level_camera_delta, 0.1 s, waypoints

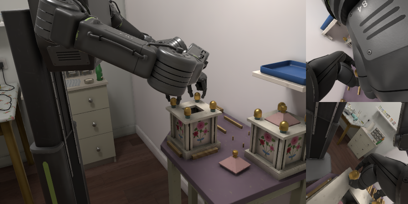R 53 374 930, 0 100 0, -66 0 75, 19, tips 12 17 105, 13 61 105, 5 36 62, -8 34 55, -18 33 50. L 149 374 971, 0 100 0, -88 0 47, 19, tips 13 -17 105, 12 -61 106, 5 -36 62, -8 -34 56, -18 -33 50. Base. Camera 555, -2 37 93, 100 6 0

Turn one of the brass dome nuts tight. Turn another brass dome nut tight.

R501501500500500500498t500503500i500498500m500500500r500500500l500500500 L500500500500501501498t500497500i500503500m500500500r500500499l500499500 B500501500
